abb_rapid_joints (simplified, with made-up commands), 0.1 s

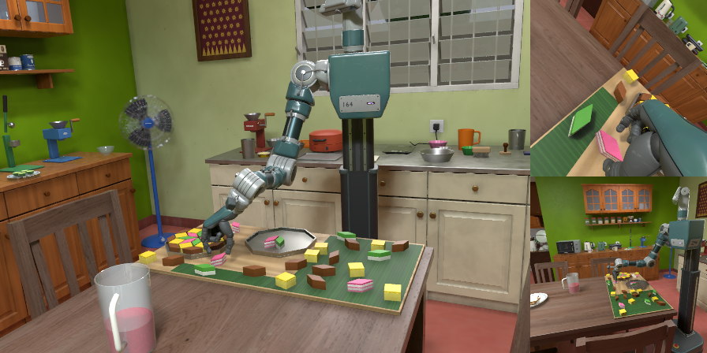R joints 18 14 0 81 -24 -97 84, 515 -371 808, 0 0 -100, -3 -100 0, 28, tips 15 18 124, 15 76 125, 6 44 74, -9 40 65, -21 39 59. Torso joints 780. Base. Camera 1658 109 1302, -94 -27 -22, -26 96 -6
MoveAbsJ [18.1,13.8,0.2,80.8,-24.1,-96.5,83.9], v10, fine, tool0;
g_MoveTo 27.6;
Set_thumb [14.8,17.5,124.3];
Set_index [15.2,76.3,125.3];
Set_middle [6.3,43.9,74.5];
Set_ring [-9.5,40.3,65.5];
Set_little [-21.3,39.5,59.2];
Set_torso [779.9];
Set_base [0.0,0.0,0.0];

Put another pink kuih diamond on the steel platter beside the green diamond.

MoveAbsJ [18.1,13.6,0.2,77.9,-24.2,-93.9,85.1], v150, fine, tool0;
g_MoveTo 20.0;
Set_thumb [14.8,22.4,124.3];
Set_index [15.2,71.5,125.3];
Set_middle [6.3,44.0,74.2];
Set_ring [-9.5,40.3,65.0];
Set_little [-21.2,39.5,58.8];
Set_base [0.0,0.1,0.0];
